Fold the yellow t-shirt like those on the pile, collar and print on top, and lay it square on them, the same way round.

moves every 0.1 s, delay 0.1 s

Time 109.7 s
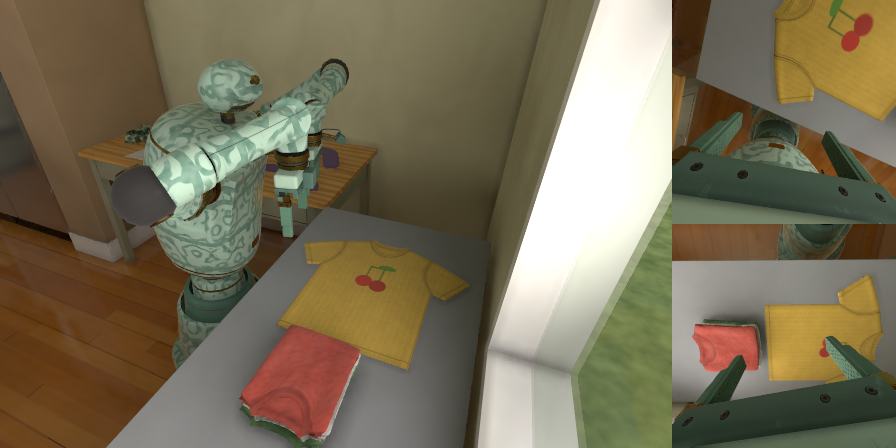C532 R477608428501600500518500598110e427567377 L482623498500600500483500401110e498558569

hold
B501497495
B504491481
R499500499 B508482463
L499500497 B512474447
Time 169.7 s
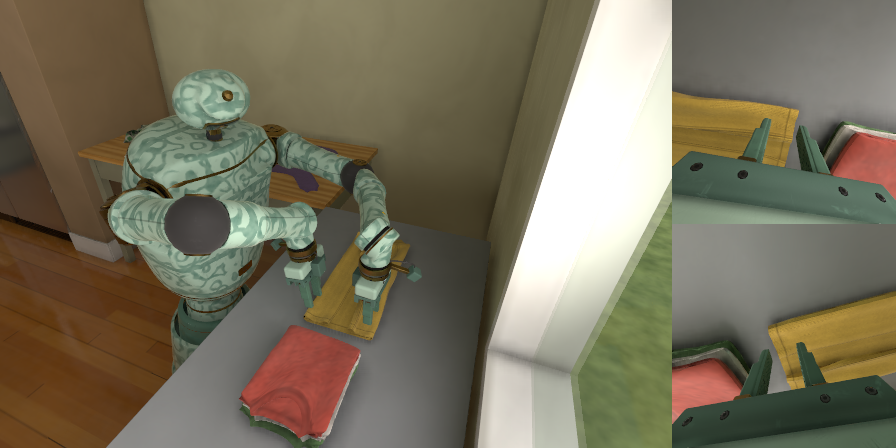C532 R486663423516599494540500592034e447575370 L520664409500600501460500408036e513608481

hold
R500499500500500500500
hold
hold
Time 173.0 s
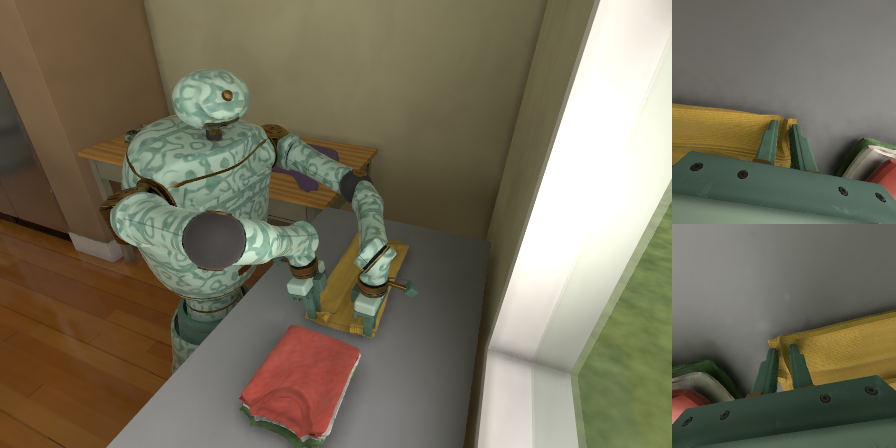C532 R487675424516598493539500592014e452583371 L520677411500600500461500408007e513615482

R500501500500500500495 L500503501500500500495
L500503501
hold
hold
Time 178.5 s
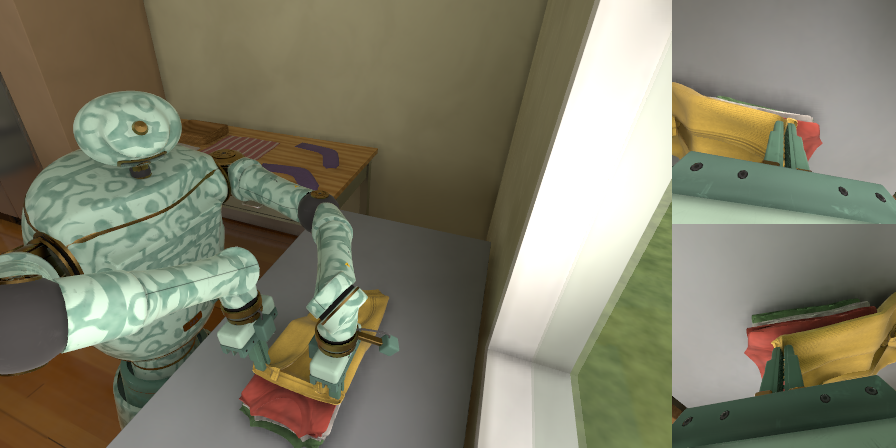C532 R464654368516598493539500592003e421569316 L500656355500600500462500408004e490602426

R497507496 L496507497
R498507497 L496507498
R498508498 L496507498
R498508498 L496508498
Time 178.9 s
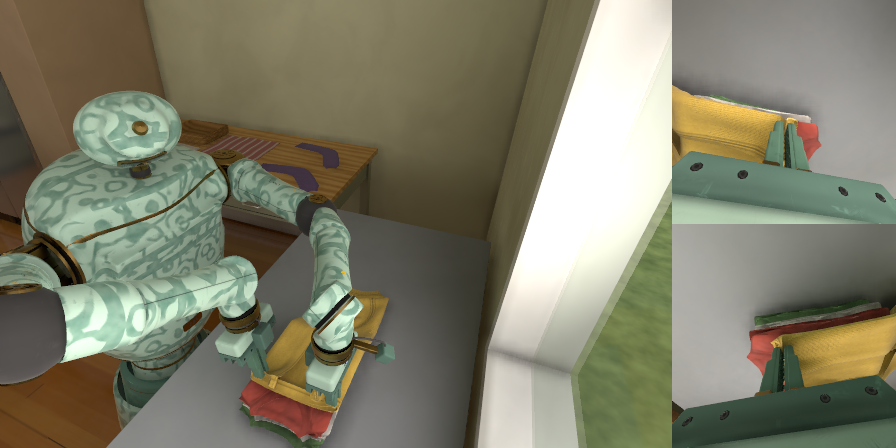C532 R464658367516598493539500592003e421572315 L498659353500600500461500408004e489605425

R497507498 L497508499
R498507498 L497508499
R498508499 L497509499
R498508499 L497510499
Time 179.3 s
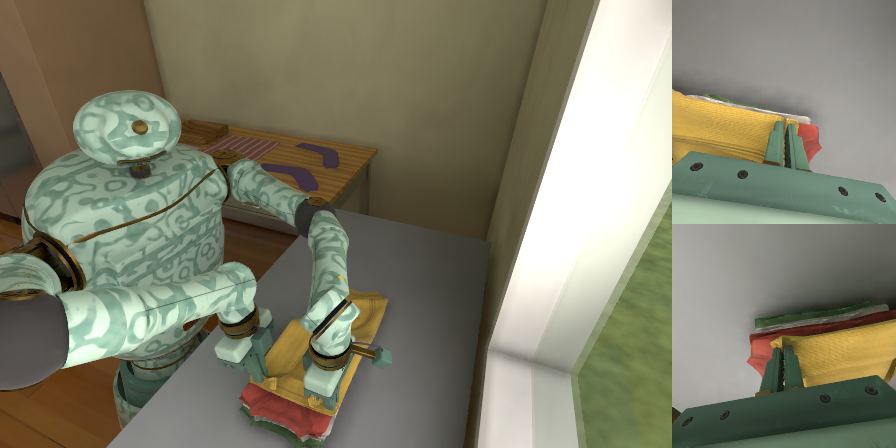C532 R463659366517598493539500592003e421573314 L498661353501600500462500408004e488606425

R498509498 L497511499
hold
hold
R498505499 L497506500
R498502499 L497502500
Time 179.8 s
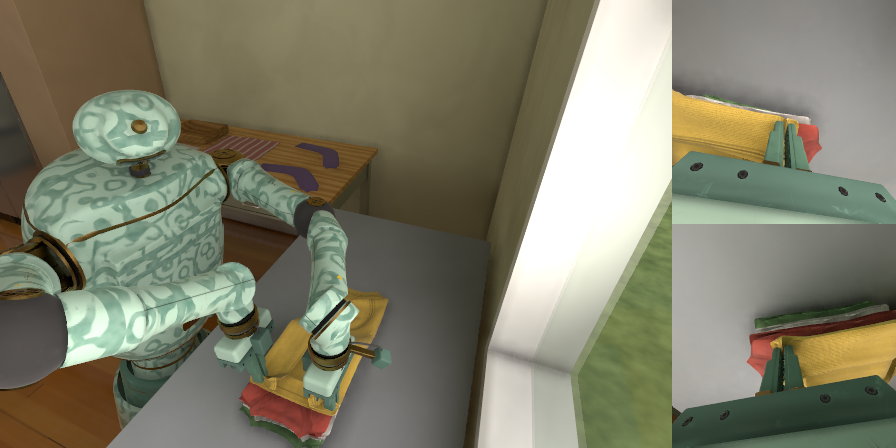C532 R463659366517598493539500592003e421573314 L498661353501600500462500408004e488606425

R498501499 L497501500
R498501499500500501510 L497501500500500501510
R498502497 L497502498
R498502496500500500510 L497502496500500500510
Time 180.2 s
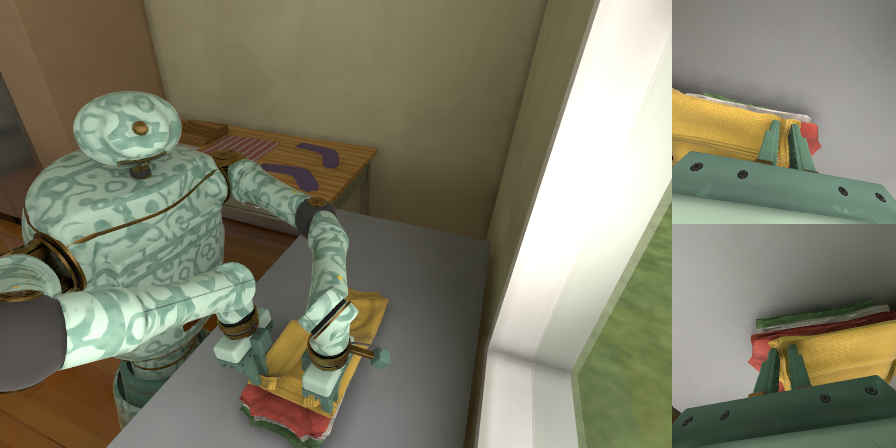C532 R463659366516598494539500592013e421573314 L497661353500600500462500408014e488606424

R497501494 L496501494
R497501494499500500510 L497501494500500500510
R497501494 L497501494
R497501495 L497501495
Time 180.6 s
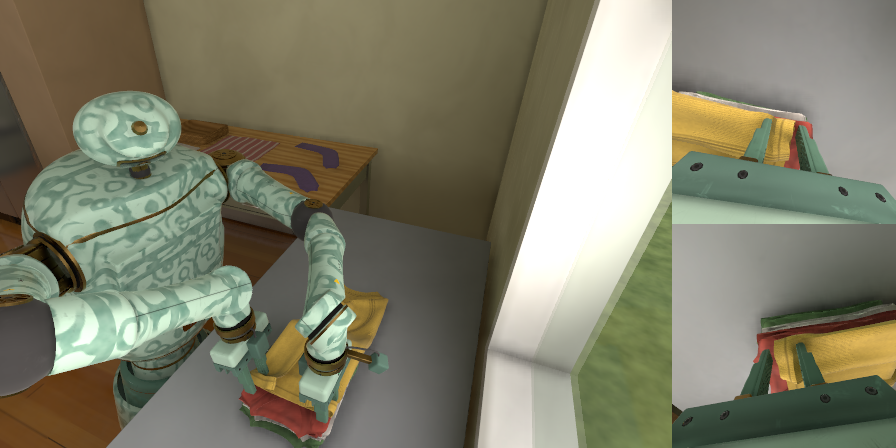C532 R462659364517598493539500592034e419573312 L496661350500600500462500408034e486606422

R498501496
R499500497 L499500498
R500496499 L500496499
R500490499 L500490500
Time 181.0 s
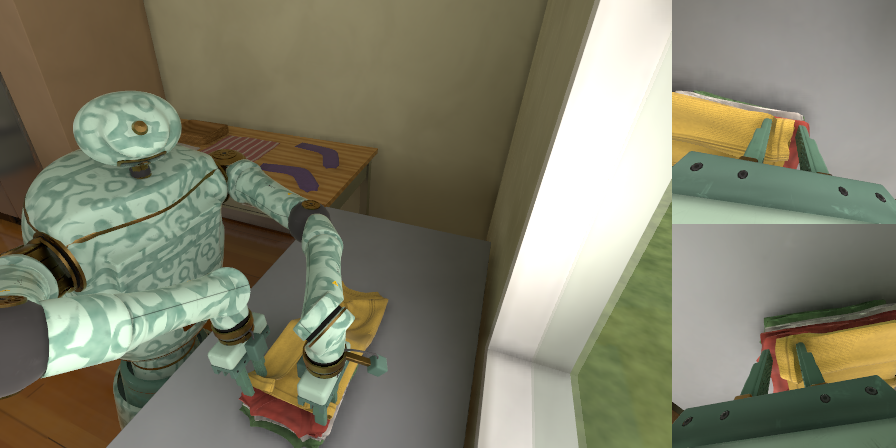C532 R461659363516598493539500592033e418573312 L496661350500600500462500408034e485606421

R500482500500500500500 L500482501
R500477502 L499477502
R500483502 L500483502
L500493501
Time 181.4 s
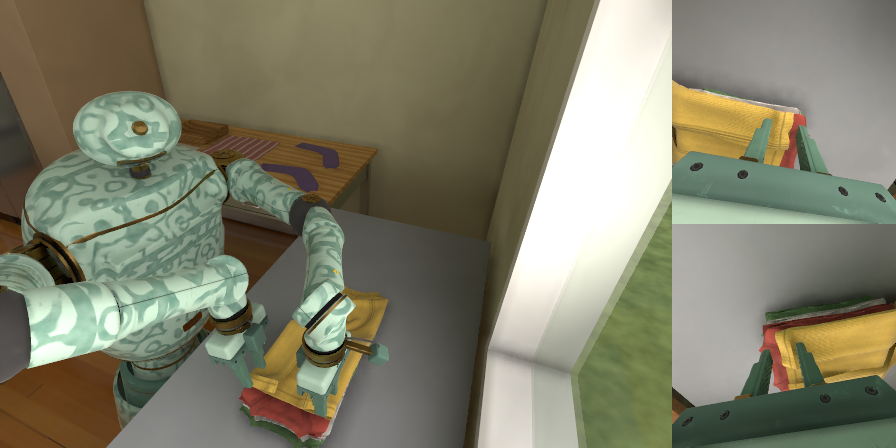C532 R462651363516598493539500592033e416568312 L495653350500600500462500408034e486601422

hold
R500500501
R500500502 L499501501
R502506505 L501506505
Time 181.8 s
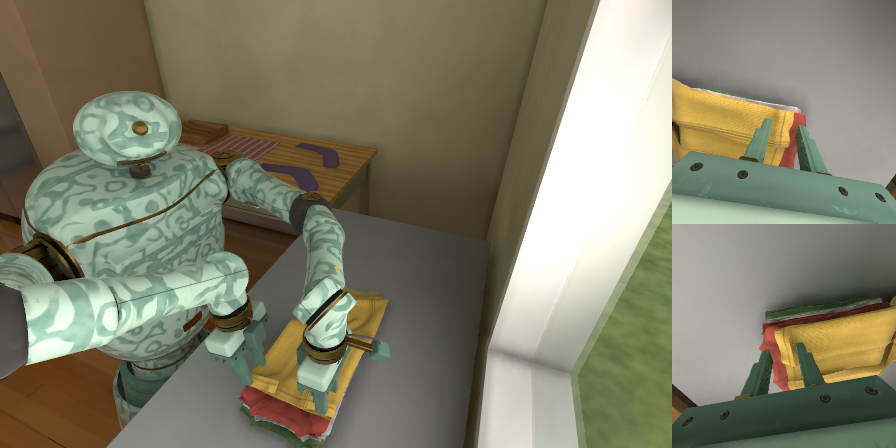C532 R462651363516598493539500592033e416568312 L496653350500600500462500408034e486601422

R503512508 L503512509
R503516509 L505515510
R503515508 L503515508
R501512505 L501512505
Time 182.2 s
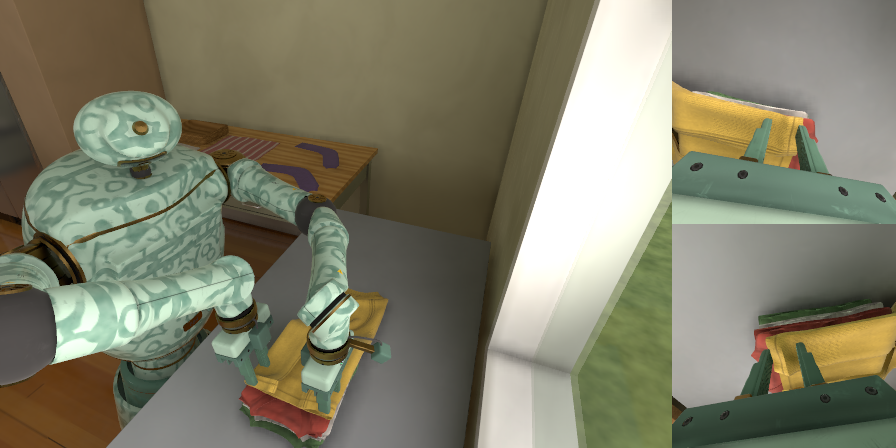C532 R463657366516598493539500592033e421572314 L497659353500600500462500408034e489605425

R500509503 L500509502
R500505501 L499505500
R499502499 L499502499
R498501496 L498502497
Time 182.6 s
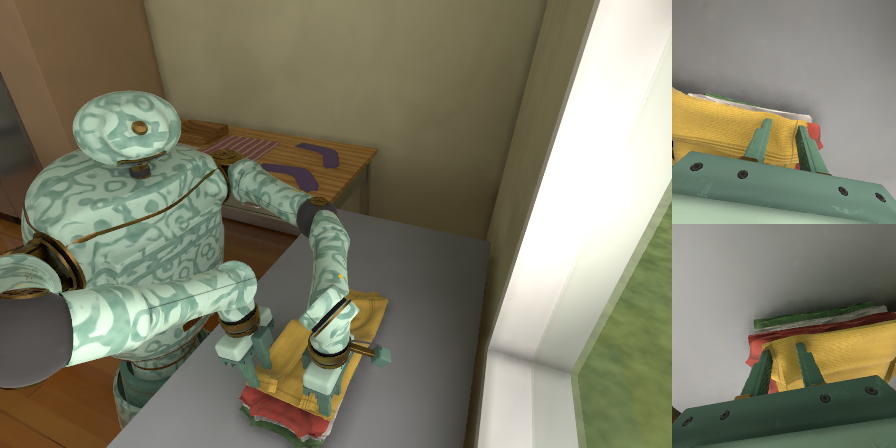C532 R463659367516598493539500592033e422573315 L497661354500600500462500408034e489606426

R497501493 L497501494
R496501491 L496501492
R496501491 L495501491
R496501491 L496501491
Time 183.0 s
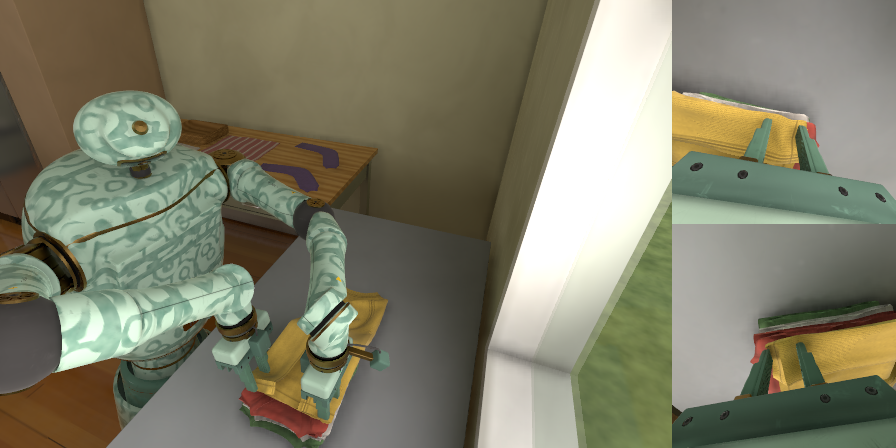C532 R462659364516598493539500592034e420573312 L496661351500600500462500408034e487606423

R496501492 L496501491
R497500494 L497501494
R498499497 L498499497
R499494499 L499494499
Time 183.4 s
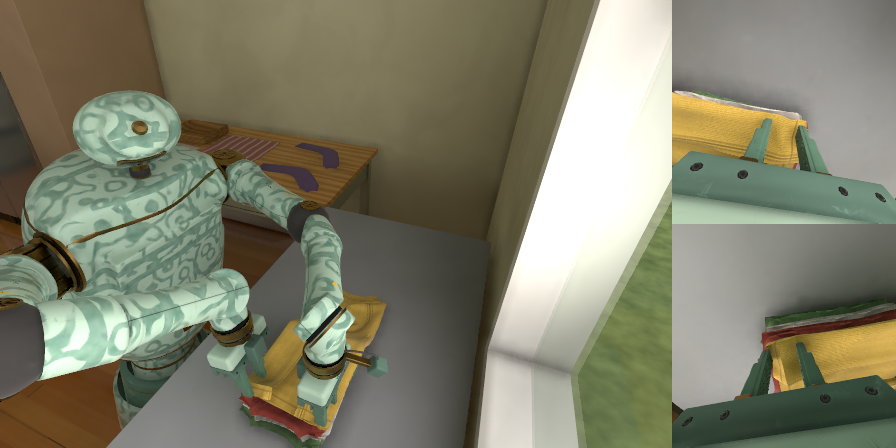C532 R461659362516598493539500592033e418573311 L495661349500600500462500408034e485606421

R500487500 L499488499
R500478501 L499478501
R501473503 L500473503
R501480502 L501480503
